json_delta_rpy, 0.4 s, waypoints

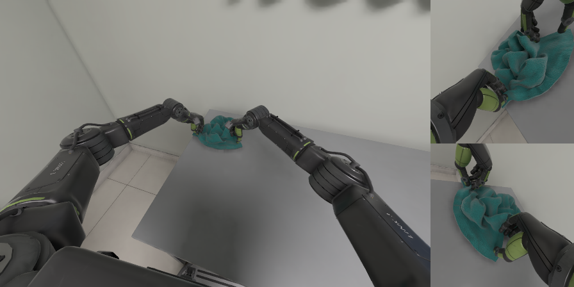R 647 46 793, -1 1 -100, 84 54 0, 37, tips 15 21 124, 21 73 125, 4 73 125, -12 73 121, -28 75 109. L 650 238 782, 0 1 -100, -92 39 0, 0, tips 17 -44 122, 21 -60 126, 4 -58 125, -13 -52 122, -27 -54 109. Base. Head 13 47. Camera 101 19 1326, 67 15 -73, 23 -97 0

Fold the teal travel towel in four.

{"right": {"position": {"x": -10.1, "y": 2.2, "z": -3.2}, "rotation": {"roll": -0.1, "pitch": 0.3, "yaw": -3.5}, "grip": 0.39, "thumb": {"thumb_x": 0.1, "thumb_y": -0.8, "thumb_z": 0.0}, "index": {"index_x": 0.0, "index_y": -0.4, "index_z": 0.0}, "middle": {"middle_x": 0.0, "middle_y": 0.6, "middle_z": 0.0}, "ring": {"ring_x": 0.0, "ring_y": 0.5, "ring_z": 0.0}, "little": {"little_x": 0.1, "little_y": -0.2, "little_z": 0.0}}, "left": {"position": {"x": -1.1, "y": 0.7, "z": -4.4}, "rotation": {"roll": 0.1, "pitch": 0.3, "yaw": 0.0}, "thumb": {"thumb_x": 1.6, "thumb_y": -19.1, "thumb_z": -9.1}, "index": {"index_x": -1.3, "index_y": 14.8, "index_z": -5.5}, "middle": {"middle_x": 0.0, "middle_y": 7.2, "middle_z": -3.2}, "ring": {"ring_x": 0.0, "ring_y": -0.4, "ring_z": 0.0}, "little": {"little_x": 0.1, "little_y": 0.0, "little_z": 0.0}}, "base": {"forward": 0.0, "left": 0.5, "turn_left": 0.0}}
